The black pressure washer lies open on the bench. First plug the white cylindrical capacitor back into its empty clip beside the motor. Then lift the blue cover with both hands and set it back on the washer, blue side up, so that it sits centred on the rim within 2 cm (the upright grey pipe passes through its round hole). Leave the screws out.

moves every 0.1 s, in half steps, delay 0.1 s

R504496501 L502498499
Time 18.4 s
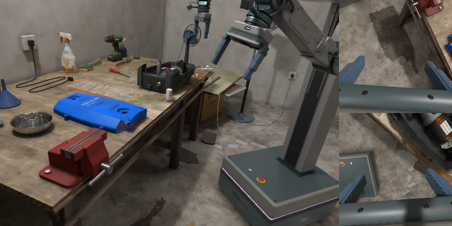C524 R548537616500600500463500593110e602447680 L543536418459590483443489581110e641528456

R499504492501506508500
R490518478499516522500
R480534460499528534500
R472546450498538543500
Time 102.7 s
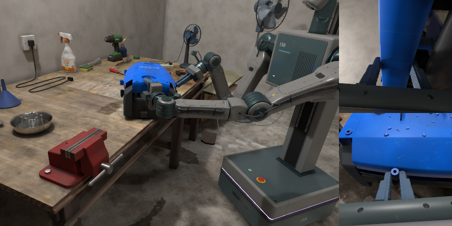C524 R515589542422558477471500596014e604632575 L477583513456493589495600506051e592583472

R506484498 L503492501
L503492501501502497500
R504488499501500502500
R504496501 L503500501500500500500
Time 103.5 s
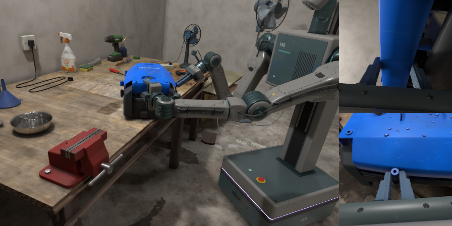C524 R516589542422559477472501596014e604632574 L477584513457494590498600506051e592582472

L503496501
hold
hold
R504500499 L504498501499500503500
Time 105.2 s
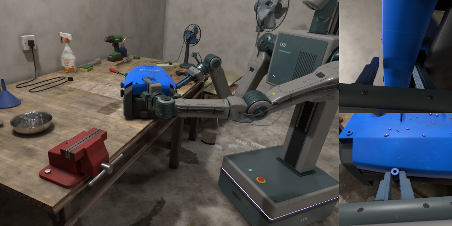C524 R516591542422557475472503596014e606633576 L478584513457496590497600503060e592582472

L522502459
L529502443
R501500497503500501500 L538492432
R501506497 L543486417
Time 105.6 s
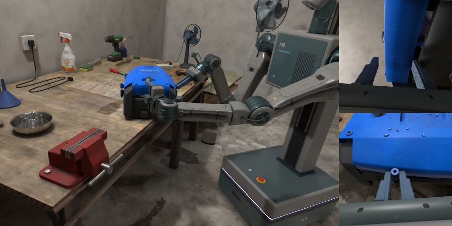C524 R516591542422558476472503596014e606633576 L481585505456496590497600503060e595588469

R503508497505498502500 L547482411
R503508497 L544480415
L533482442500500500500
hold
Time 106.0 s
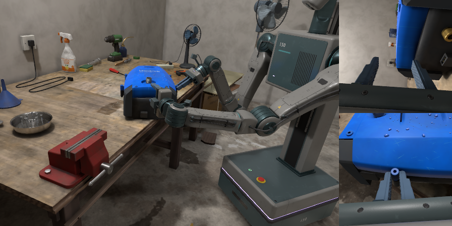C524 R516593542421558477472500596014e609634574 L489583490456496590497600503060e600595462

R502498499
hold
hold
hold
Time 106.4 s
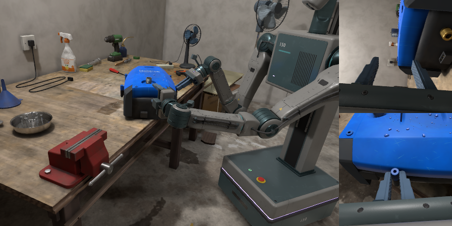C524 R516594542421558477472500596014e609634575 L489582490456496590497600503060e601596462

hold
L500498500
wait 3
R501498497499500498515
hold
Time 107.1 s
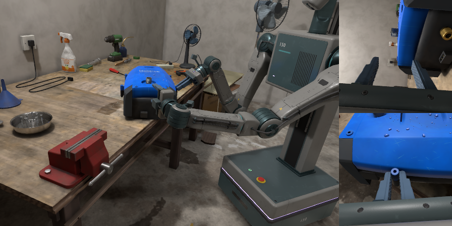C524 R516594542422558477472500596014e609634575 L489582490456496590497600503060e600595462

hold
hold
R503498501
R511490502
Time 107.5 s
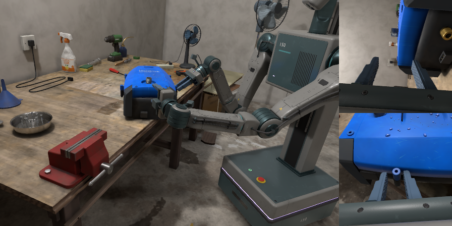C524 R516593541422558477472500596029e609634574 L489582490456496590497600503060e600595462

R521478505
R528454507
R525434506500500500527
R507422495500502500500
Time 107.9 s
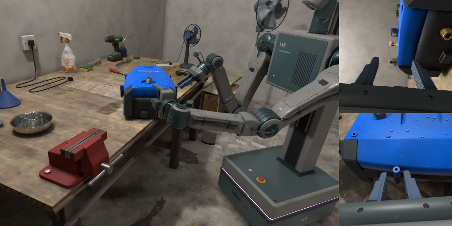C524 R520587542422558477472501596029e606633573 L489582490456496590497600503060e600595462

R483422483501506497500
R453440470501512496500
R432462458502514495500
R420482452502516495500
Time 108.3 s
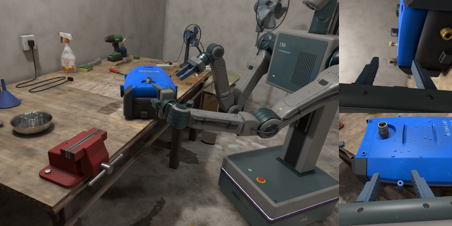C524 R513577538422560482477501597056e594625559 L489582490456496590497600503060e600595462

R414490449502516495500
R414494449501516496500
R415494451501516496500
R425496456501514496500
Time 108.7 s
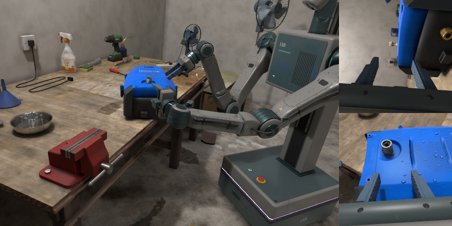C524 R498576529423563490487500599056e588617548 L489582490456496590497600503060e601595462

R439496464501512497500
R463496479
R484496491500504500500
hold
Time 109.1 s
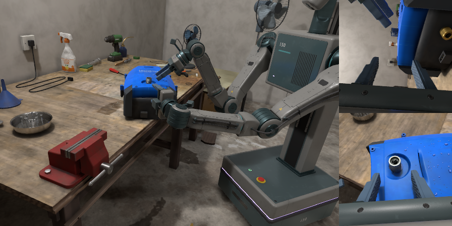C524 R490576525424564494492500600056e584612544 L489582489456496590497600503060e601595462

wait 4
R501498502
hold
hold
R500498500
hold
hold
R483504500
R466510499
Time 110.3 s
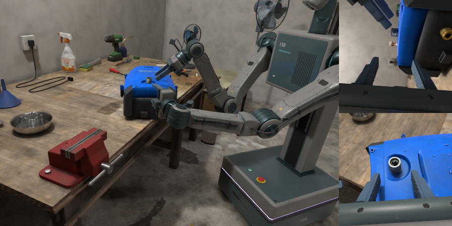C524 R489576525424564494493500600056e583612545 L489582490456496590497600503060e601595462

R453514498
R452514496
R461510497
R472506499
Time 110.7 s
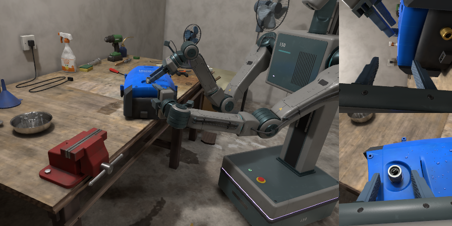C524 R482579524424564494493500600056e579611548 L489582490456496590497600503060e601595462

R485502499
hold
hold
R502496499500500500460
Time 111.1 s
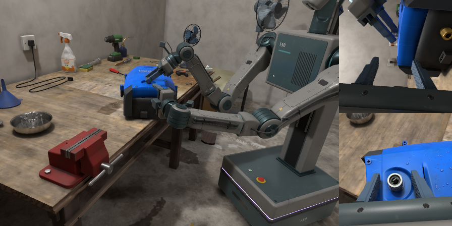C524 R479580524424564494493500600056e578610549 L489582490456496590497600503060e601595462

R503498501500500500460
R503498501500500500460
hold
R502496499
R502496499500500500460
R503496501500500500475
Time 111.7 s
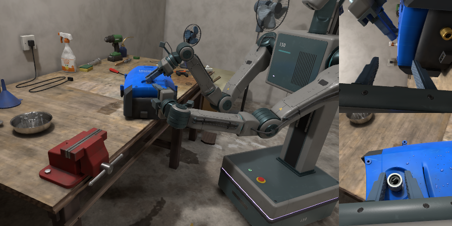C524 R479580524424564494492500600025e578610549 L489582489456496590497600503060e601595462

hold
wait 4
R489496504500506500500
R474496505500512500500
R451496511500520500500
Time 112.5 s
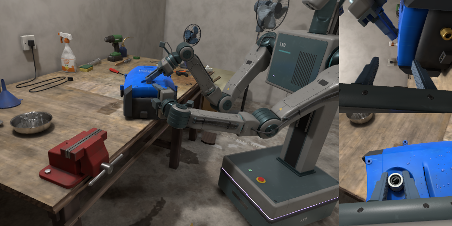C524 R477580524424564495494500600025e577610549 L489582489456496590497600503060e601595462

R434496517500528500500
R421496528501536502500
R411496535501542502500
R408496547501544502500
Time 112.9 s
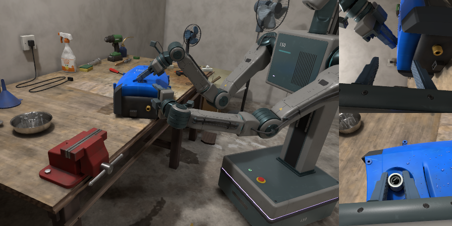C524 R465580527424564508511500599025e570603549 L489582489456496590497600503060e601595462

R410496557500544500500
R415496572502540499500
R422496585502538499500
R431496600502534499500
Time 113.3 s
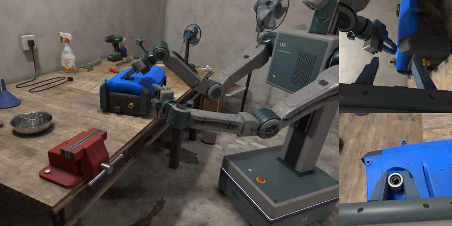C524 R449580536427564524532501595025e560593552 L489582489456496590497600503060e601595462

R443496611502532499500
R459496618502528499500
R473496624502526499500
R489496627502524499500
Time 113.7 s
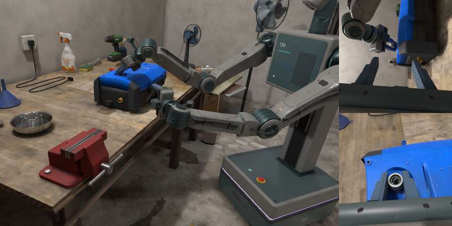C524 R441580554432564535547501588025e554587560 L489582489456496590497600503060e601595462

R502496626502522499500
R512496614502520499500
R517496598502516499500
R514496565502512499500
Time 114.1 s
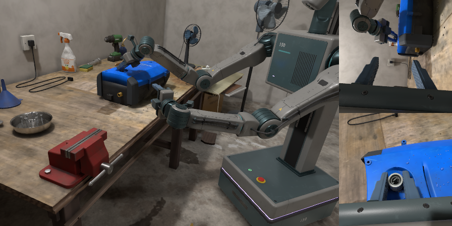C524 R441580572436565542555501583025e552588571 L489582490456496590497600503060e601595462

R511496537
hold
hold
hold
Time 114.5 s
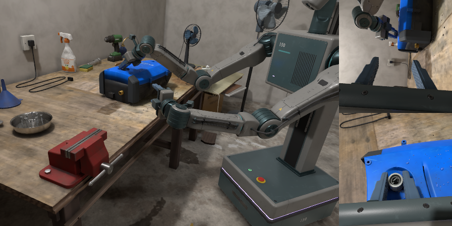C524 R442580576437565543556501583025e552589574 L489583489456496590497600503060e601595462

R517496513
R529496517502506499500
R549496532502508499500
R565496545502510499500
R576496560
